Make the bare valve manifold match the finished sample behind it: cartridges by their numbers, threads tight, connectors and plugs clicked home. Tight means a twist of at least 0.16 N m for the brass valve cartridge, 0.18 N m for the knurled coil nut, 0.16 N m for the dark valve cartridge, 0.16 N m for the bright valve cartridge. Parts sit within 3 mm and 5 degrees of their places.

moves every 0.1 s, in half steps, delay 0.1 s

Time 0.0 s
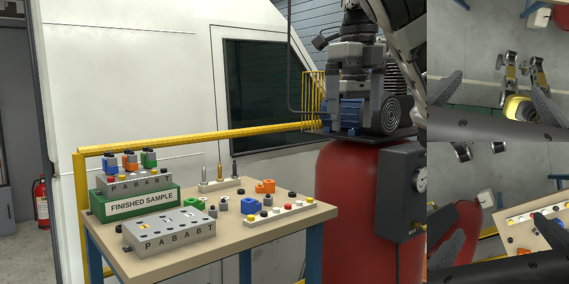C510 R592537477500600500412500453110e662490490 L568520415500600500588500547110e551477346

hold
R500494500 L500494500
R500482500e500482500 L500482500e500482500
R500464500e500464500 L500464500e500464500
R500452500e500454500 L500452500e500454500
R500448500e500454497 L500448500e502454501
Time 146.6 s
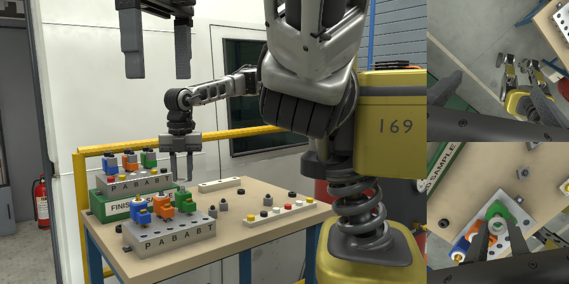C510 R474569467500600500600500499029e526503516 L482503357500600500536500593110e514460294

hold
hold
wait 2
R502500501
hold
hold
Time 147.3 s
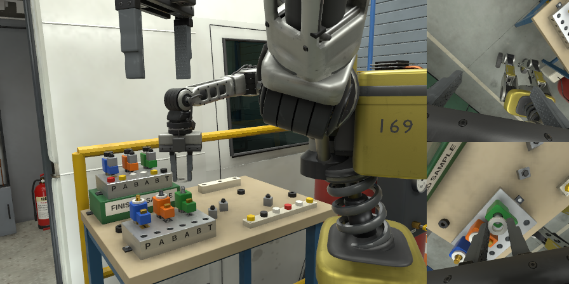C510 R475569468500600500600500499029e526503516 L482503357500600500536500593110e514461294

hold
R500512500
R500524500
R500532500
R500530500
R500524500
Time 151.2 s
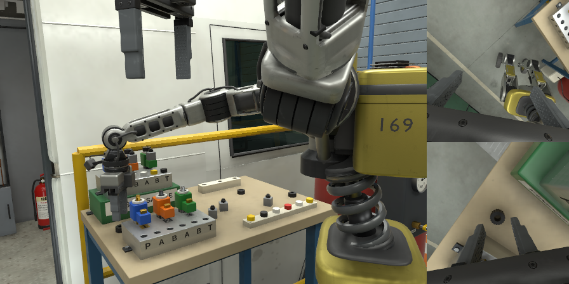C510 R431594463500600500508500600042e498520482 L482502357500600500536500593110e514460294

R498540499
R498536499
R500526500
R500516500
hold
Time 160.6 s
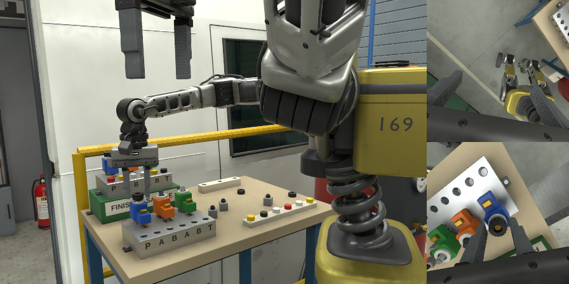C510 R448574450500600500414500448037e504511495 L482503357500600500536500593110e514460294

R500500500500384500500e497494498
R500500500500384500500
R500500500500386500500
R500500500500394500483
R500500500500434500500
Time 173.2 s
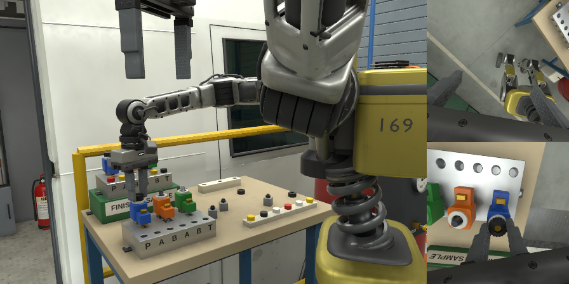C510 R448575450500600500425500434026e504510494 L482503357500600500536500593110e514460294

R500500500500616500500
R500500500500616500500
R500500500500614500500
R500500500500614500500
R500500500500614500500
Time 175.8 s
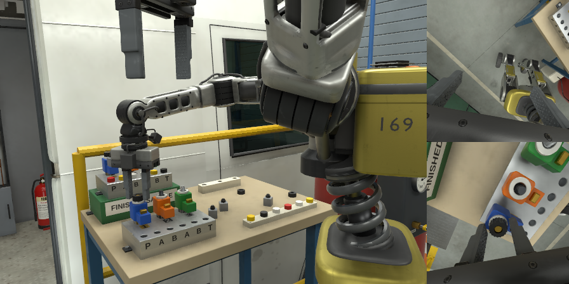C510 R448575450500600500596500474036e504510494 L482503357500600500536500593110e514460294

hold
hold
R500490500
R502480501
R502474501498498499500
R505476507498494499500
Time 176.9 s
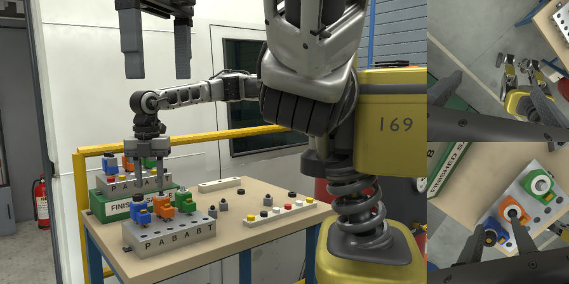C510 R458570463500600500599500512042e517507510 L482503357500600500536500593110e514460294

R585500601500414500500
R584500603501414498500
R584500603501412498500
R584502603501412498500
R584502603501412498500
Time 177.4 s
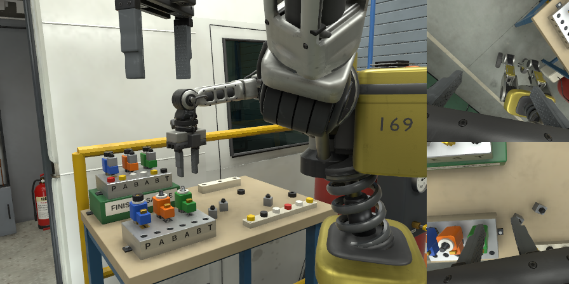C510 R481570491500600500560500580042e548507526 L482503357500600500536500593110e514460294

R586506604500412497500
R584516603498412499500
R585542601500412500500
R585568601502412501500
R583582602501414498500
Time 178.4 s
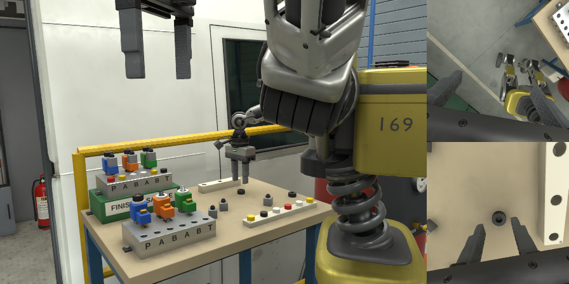C510 R519592537500600500435500576042e585510525 L482502357500600500536500593110e514460294

hold
hold
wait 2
R497498498
hold
hold
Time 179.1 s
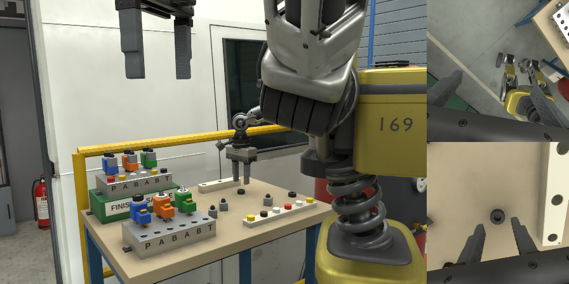C510 R519592537500600500435500576042e585510525 L482503357500600500536500593110e514460294

hold
R498516499
R498532499
R500540500
R500538500
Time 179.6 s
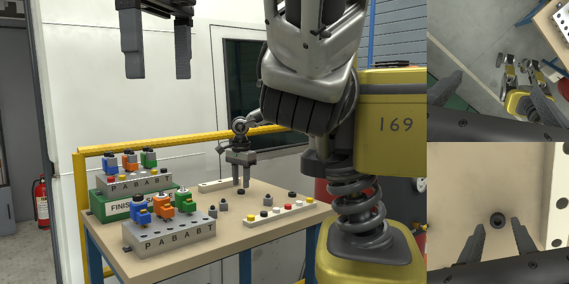C510 R519598537500600500435500576042e583511526 L482503357500600500536500593110e514460294

R500526500
R498514499
R500506500
hold
hold
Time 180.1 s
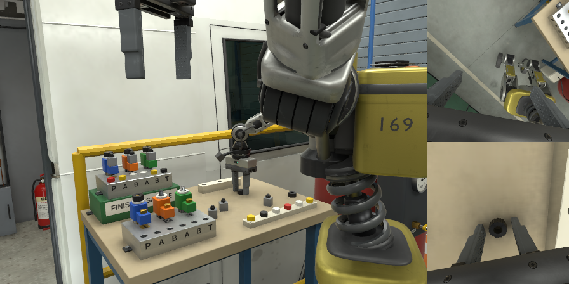C510 R519602537500600500435500576042e582512526 L482503357500600500536500593110e514460294

R500500500500500500460
R500500500500500500460
R500500500500500500473
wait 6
R502500501
hold
hold
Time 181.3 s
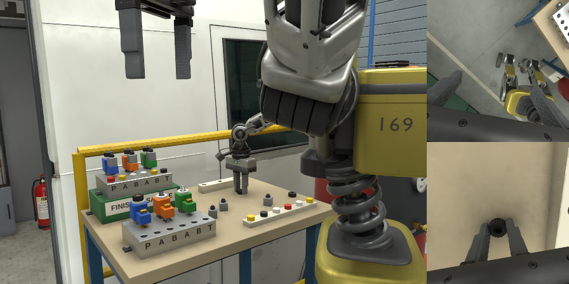C510 R519602537500600500435500576027e582512526 L482503357500600500536500593110e514460294

hold
R500488500
R497470495500496500500
R483440479500478500500
R468416457498458499500
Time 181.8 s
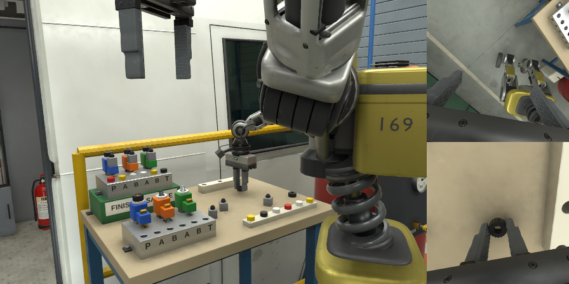C510 R518595535500600500430500571027e583511526 L482502358500600500536500593110e514460294

R445402428498430499500
R428400404500408500500e448484510 Le502500501
R420410392501398498500
R418424391501394498500
R421458391498394499500
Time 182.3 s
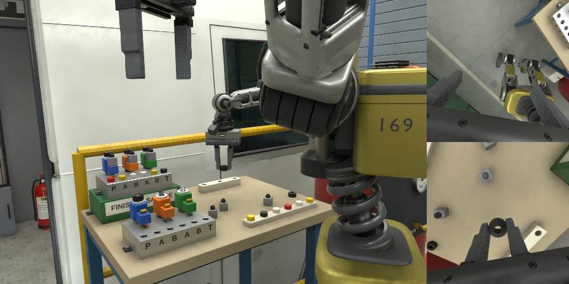C510 R499571511500600501400500497027e569507528 L482503357500600500536500593110e514460294

R420484392497396500500
R418496394499396502500
R418500394500394500500e377494471
R420502392500394500500e377490458
R420502392499396502500
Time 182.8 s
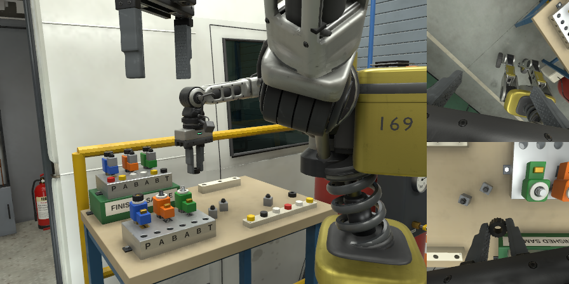C510 R478569482500600501447501415027e536505522 L482502357500600500536500593110e514460294

R421500394499398502500
R426498400499404502500
R445500425500428500500
R467500455500456500500
R487500482499480502500
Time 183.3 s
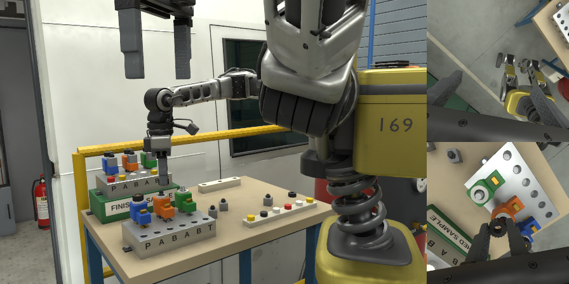C510 R461569459500600501518500402027e514506507 L482503357500600500536500593110e514460294

R497500498499494502500
hold
R500500500
R500502500500500500500
R500510500500498500500
R500518500500496500500
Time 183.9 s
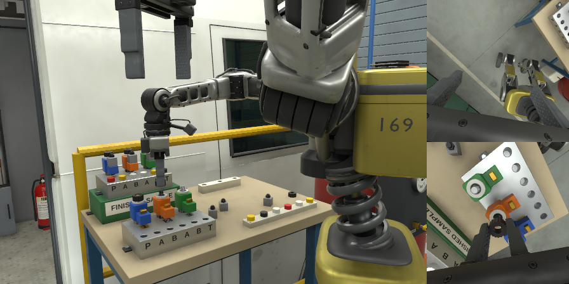C510 R461569459500600500521500402027e514507507 L482503357500600500536500593110e514460294

R500522500500496500500
R500520500500496500500
R500516500
R500514500500508500500
R500514500500548500500
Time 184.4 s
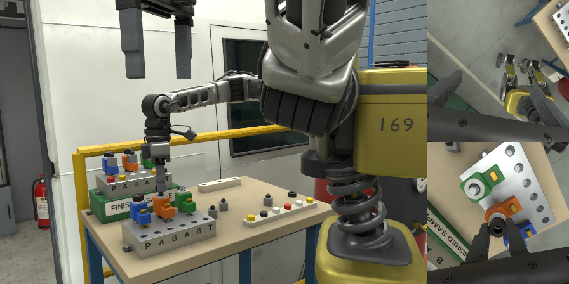C510 R461572459500600500524500403027e514508507 L482502357500600500536500593110e514460294

R499508502500590500500
R499502502500612500500e497498498
R499502502500618500500
R499502502500618500500
R499502502500616500500
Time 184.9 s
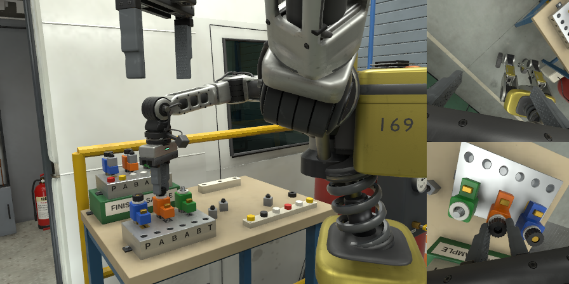C510 R461574459500600500441500419027e514509507 L482502357500600500536500593110e514460294

R499502502500616500500
R499502502500618500500
R499502502500618500500e497498498
R499502502500618500500
R499502502500618500500
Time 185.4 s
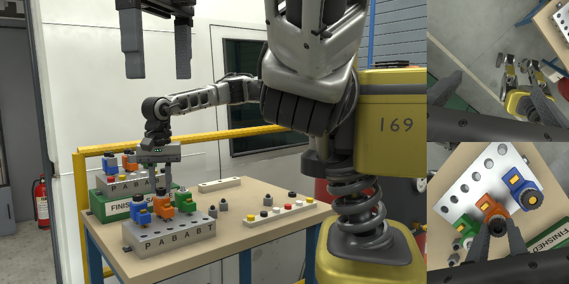C510 R461574459500600500401500513027e514509507 L482503357500600500536500593110e514460294

R499502502500618500500
R499502502500618500500
R499502502500618500500e500498500
R499502502500618500500
R500502500500616500500
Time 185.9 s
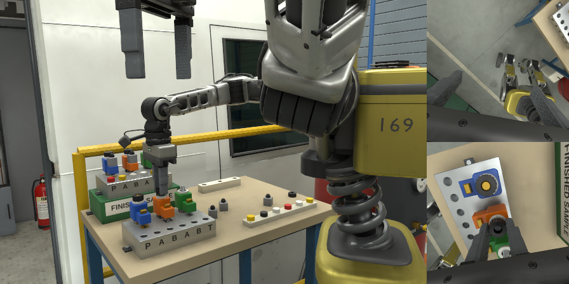C510 R461574459500600500465500594027e514509507 L482502357500600500536500593110e514460294

R500502500500616500500
R500502500499616502500
R500502500499616502500e500494503
R500502500500616500500
R500502500500616500500
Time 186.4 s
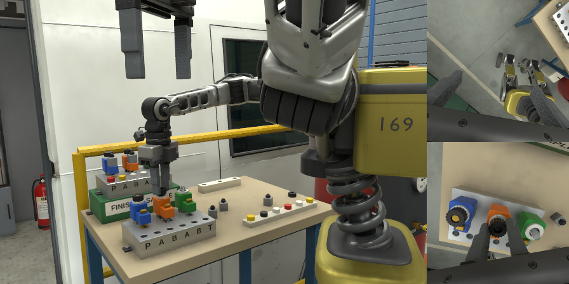C510 R461574459500600500565500576027e514509507 L482503357500600500536500593110e514461294

R500502500500616500500
R500502500500616500500
R500502500500610500500
R500502500499570502500
hold
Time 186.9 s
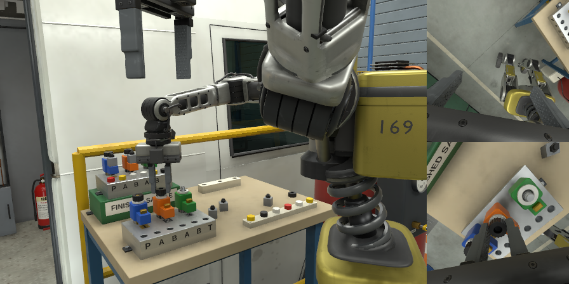C510 R461574459500600500599500484027e514510507 L482502357500600500536500593110e514461294

R498502499500504500500
hold
hold
R500500500500498500510
R500500500500490500500
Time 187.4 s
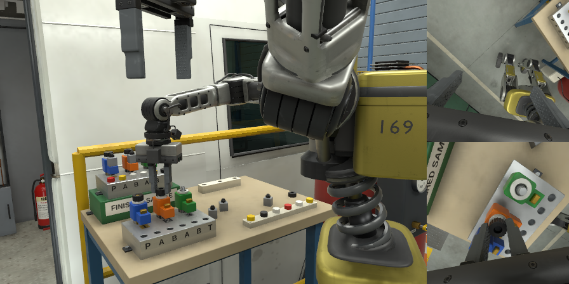C510 R461574459500600500598500479027e514510507 L482502357500600500536500593110e514461294

R500500500499450502500
R500500500499410502500
R499498502500390500500
R498498499500386500500
R498500499500384500500e500492500
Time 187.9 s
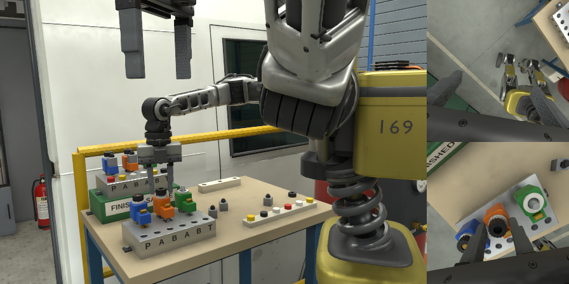C510 R461574459500600500590500544037e514510507 L482502357500600500536500593110e514461294

R500500500500384500500
R500500500500386500500
R500502500500386500500
R500500500500386500500
R500500500500386500500
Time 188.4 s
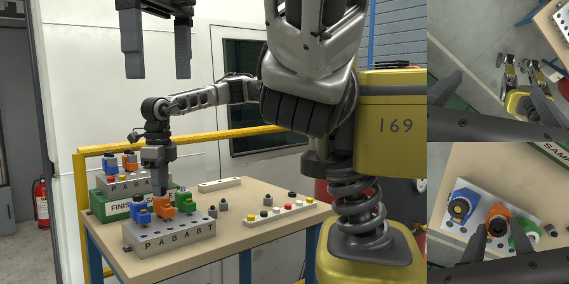C510 R461574459500600500505500600037e514509507 L482503357500600500536500593110e514460294

R500500500500386500500
R500500500499386502500
R500500500499384502500e500496500
R502500501500384500500
R500500500500386500500
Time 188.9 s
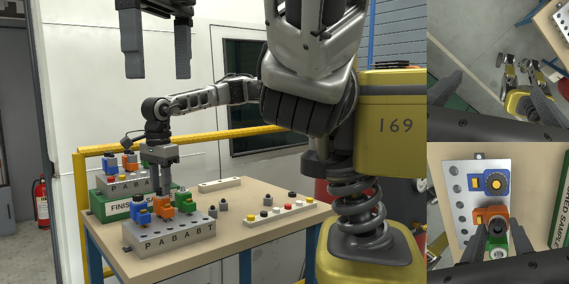C510 R461574459500600500415500553037e514509507 L482502357500600500536500593110e514460294

R500500500500386500500
R500500500500386500500
R500500500500386500500
R500500500500386500500
R500500500500384500500
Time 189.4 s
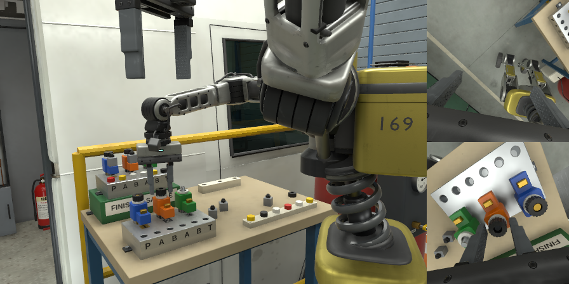C510 R461574459500600500418500443037e514509507 L482503357500600500536500593110e514460294

R500500500500384500500e497490500
R500500500500386500500
R500498500500386500500
R500500500500394500482
R500500500500432500500
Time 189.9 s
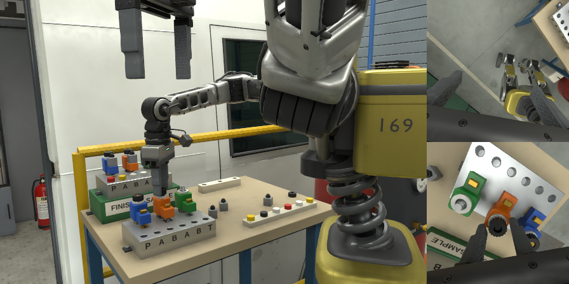C510 R461574459500600500498500400037e514508507 L482502357500600500536500593110e514460294

R500500500500484500500
R500500500500544500500
R500500500500590500500
R500500500500610500500
R500500500500614500490
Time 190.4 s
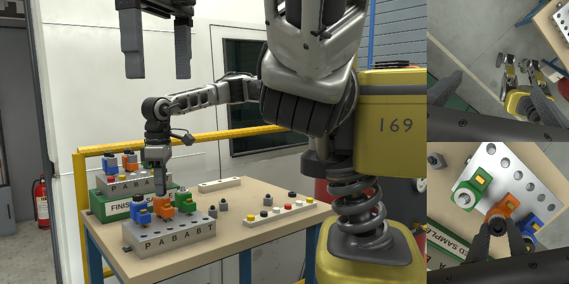C510 R461574459500600500474500403027e514509507 L482503357500600500536500593110e514460294

R500500500500616500500
R500500500500616500500e498498499
R500500500500614500500
R500500500500614500500
R500500500500614500500
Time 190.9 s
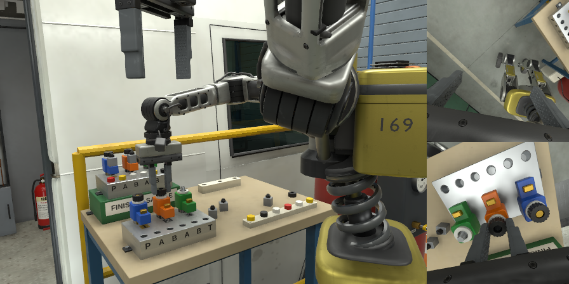C510 R461574459500600500403500475027e514509507 L482502357500600500536500593110e514460294

R500500500500614500500
R500500500500616500500e498498499
R500500500500616500500
R500500500500614500500
R499500502500614500500
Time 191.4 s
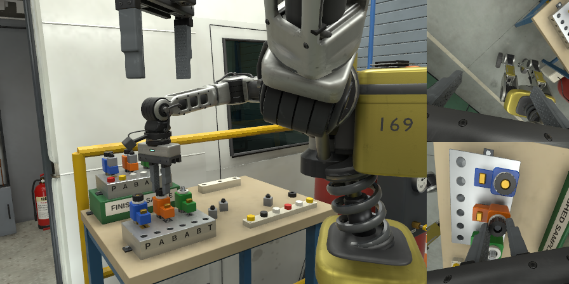C510 R461574459500600500439500579027e514510507 L482503357500600500536500593110e514460294

R499500502500614500500
R499500502500616500500e498498499
R499500502500616500500
R499500502500614500500
R499500502500614500500
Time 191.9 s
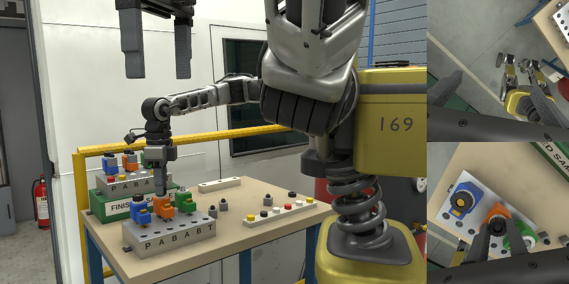C510 R461574459500600500530500595027e514510507 L482502357500600500536500593110e514460294

R499500502500616500500e497498498
R499500502500616500500
R499500502500614500500
R499500502500614500500
R499500502500608500500
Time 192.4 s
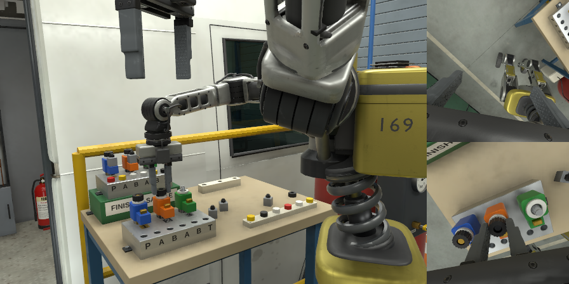C510 R461575459500600500598500521027e514510507 L482503357500600500536500593110e514460294

R499500502500568500500
R499500502500526500500
hold
hold
R499500502500498500510
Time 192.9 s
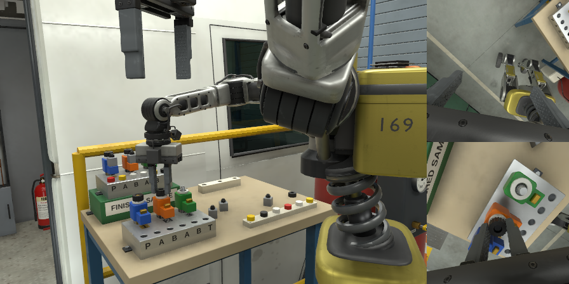C510 R461575459500600500598500479027e514511507 L482503357500600500536500593110e514460294

R499500502500490500500
R500500500500450500500
R501500498500410500500e498494499
R501500498500390500500
R500500500500386500500
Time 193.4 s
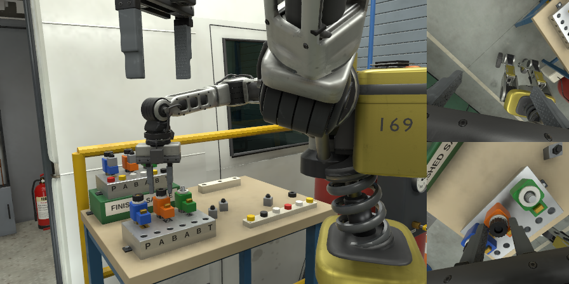C510 R461574459500600500597500524037e514510507 L482502357500600500536500593110e514460294

R500502500500384500500
R500500500500384500500
R500500500500386500500
R500500500500386500500
R500500500500386500500e498496499
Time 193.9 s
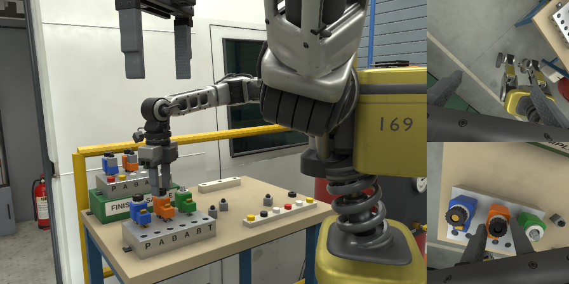C510 R461575459500600500526500597037e514510507 L482503357500600500536500593110e514460294

R500500500500386500500
R500500500499386502500
R500500500500386500500
R502500501500386500500
R500500500500384500500
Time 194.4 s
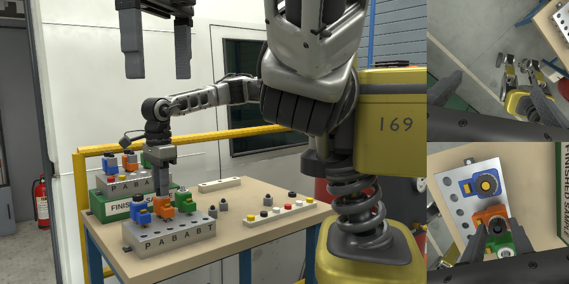C510 R461575459500600500429500570037e514510507 L482502357500600500536500593110e514460294

R500500500500384500500e499490502
R500500500500386500500
R500498500500386500500
R500500500500386500500
R500500500500386500500
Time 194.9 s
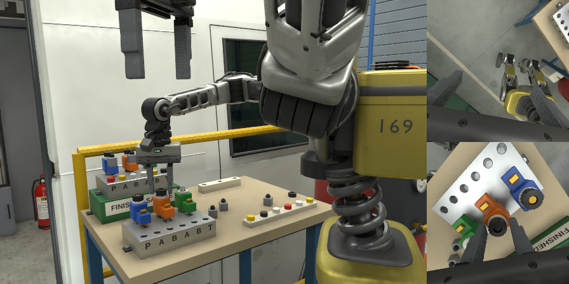C510 R461575459500600500408500462037e514509507 L482502357500600500536500593110e514460294

R500500500500386500500
R500500500500386500500
R500500500500384500500
R500500500500384500500
R500500500500394500483
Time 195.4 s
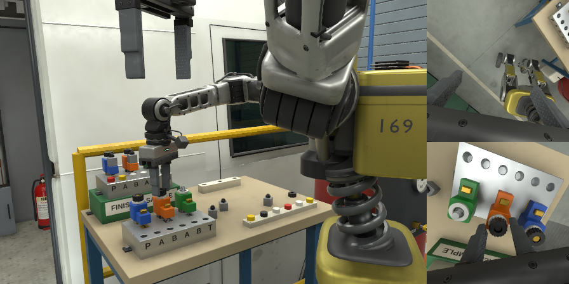C510 R461574459500600500478500402037e514509507 L482503357500600500536500593110e514460294

R500500500500434500500e497492498
R499500502500484500500
R499500502500544500500
R499500502500590500500
R499500502501610498492
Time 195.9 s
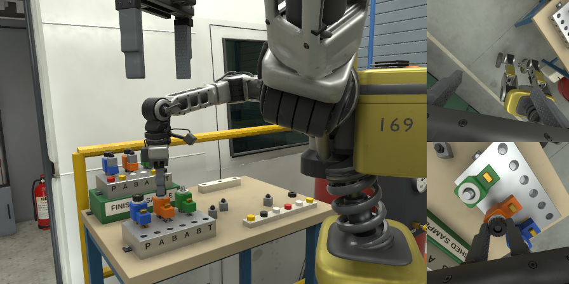C510 R461575459500600500495500400027e514509507 L482503357500600500536500593110e514460294

R499500502500616500500
R499500502500616500500
R499500502500616500500
R499500502500614500500
R499500502500614500500e497496498
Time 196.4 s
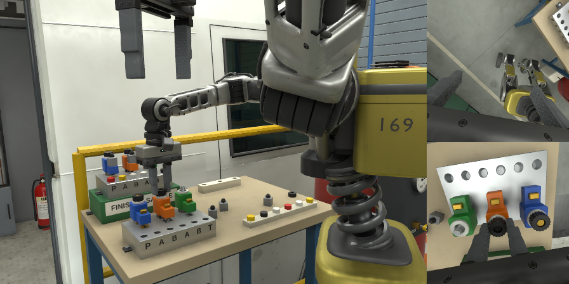C510 R461575459500600500410500455027e514510507 L482503357500600500536500593110e514460294

R499500502500616500500
R499500502500616500500
R499500502500614500500
R499500502500614500500
R500500500500614500500
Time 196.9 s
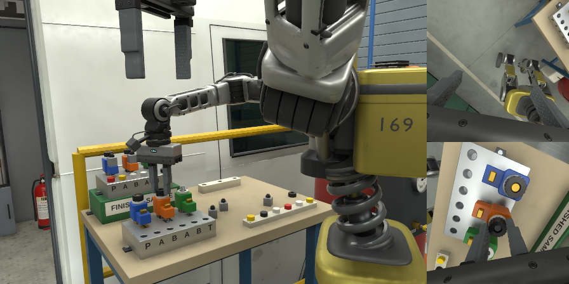C510 R461575459500600500417500556027e514510507 L482503357500600500536500593110e514460294

R500500500500616500500
R500500500500616500500e498498499
R499500502500614500500
R499500502500614500500
R499500502500614500500
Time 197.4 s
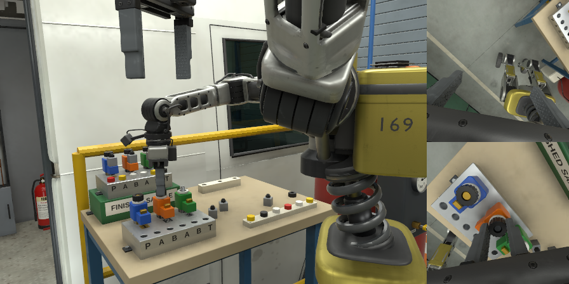C510 R461575459500600500509500600027e514510507 L482503357500600500536500593110e514460294

R500500500500614500500e498498499
R499500502500616500500
R499500502500616500500
R499500502500614500500
R499500502500614500500
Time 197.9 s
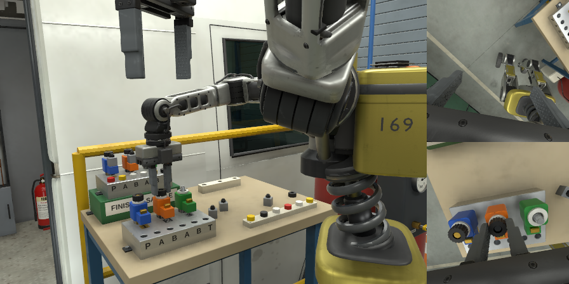C510 R461575459500600500591500541027e514510507 L482503357500600500536500593110e514460294

R499500502500608500500e498498499
R499500502500568500500
R499500502500526500500
hold
hold
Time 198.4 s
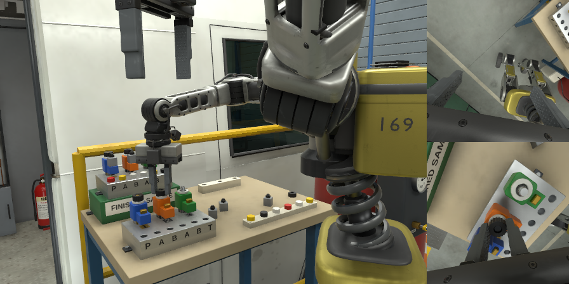C510 R461575459500600500598500479027e514510507 L482503357500600500536500593110e514460294

R499500502500498500510
R499500502500490500500
R500500500500450500500
R501500498500410500500
R501500498500390500500
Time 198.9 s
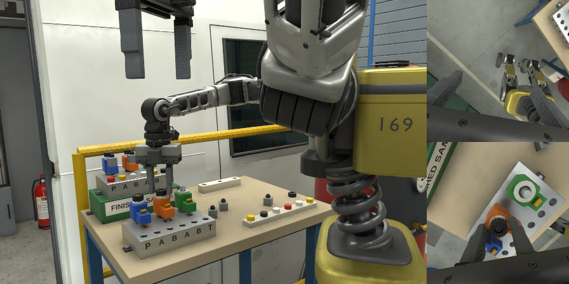C510 R461575459500600500600500504037e514510507 L482503357500600500536500593110e514460294

R500500500500386500500
R500500500500384500500
R500500500500386500500
R500500500500386500500e498494499
R500500500500386500500
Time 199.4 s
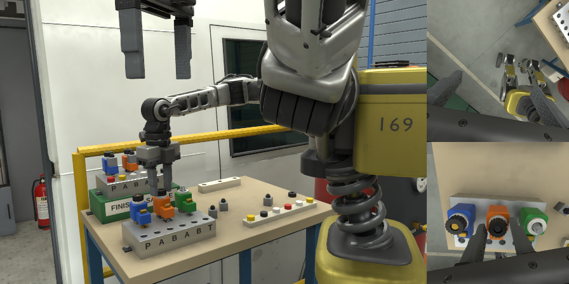C510 R461575459500600500546500589037e514510507 L482503357500600500536500593110e514460294

R500500500500386500500
R500502500500386500500
R500500500500384500500
R500500500500384500500
R500500500500386500500
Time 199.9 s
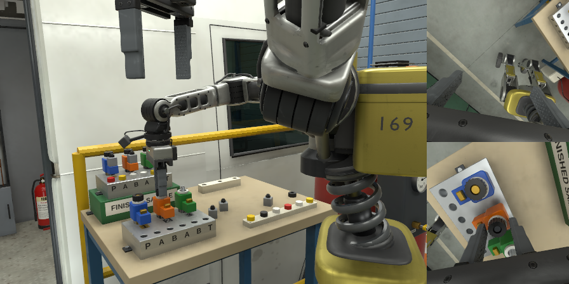C510 R461575459500600500445500583037e514510507 L482503357500600500536500593110e514460294

R500500500500386500500
R500500500498386499500e499490502
R500500500498386499500
R500498500500386500500
R500500500500386500500
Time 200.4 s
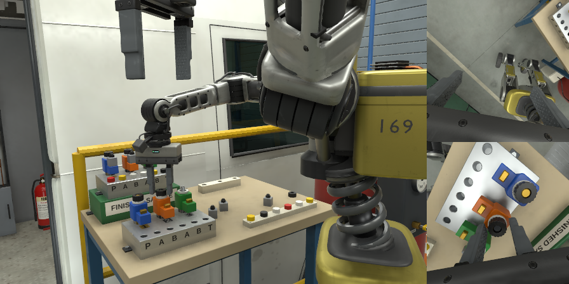C510 R461575459500600500400500493037e514509507 L482503357500600500536500593110e514461294

R500502500500386500500
R500500500500386500500
R500500500500384500500
R500500500500384500500
R500500500500386500500
